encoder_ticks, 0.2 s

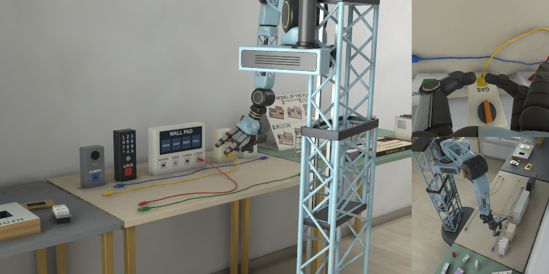R joints 46 73 4 111 -43 -23 -82, 538 -316 65, 39 7 -92, 15 98 14, 16, tips 0 -21 158, 30 122 159, 0 19 160, -30 124 157. Torso joints 783. Base. Camera -912 1798 638, 60 -77 -20, -79 -62 1
2569,2873,2090,3316,1560,1785,1110,16,0,-21,158,30,122,159,0,19,160,-30,124,157,783,0,0,2048

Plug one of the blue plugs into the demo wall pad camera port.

2630,2861,2093,3323,1508,1799,1096,17,0,-22,158,30,125,156,0,18,160,-30,124,157,782,0,0,2048
